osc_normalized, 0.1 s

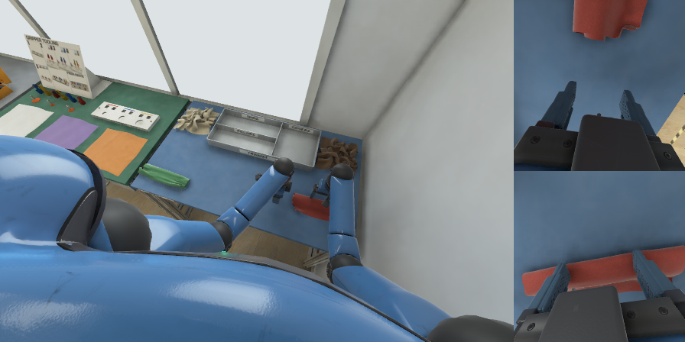R 513 -168 35, 0 0 -100, -2 -100 0, 94. L 466 34 51, 0 0 -100, -100 2 0, 66. Base. Camera 95 20 856, 49 15 -86, 29 -96 0

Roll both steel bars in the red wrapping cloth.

[-0.032, 0.002, 0.024, 0.000, 0.000, 0.000, -1.00, 0.000, 0.000, 0.000, 0.000, 0.000, 0.000, -0.40, 0.000, 0.000, 0.000]
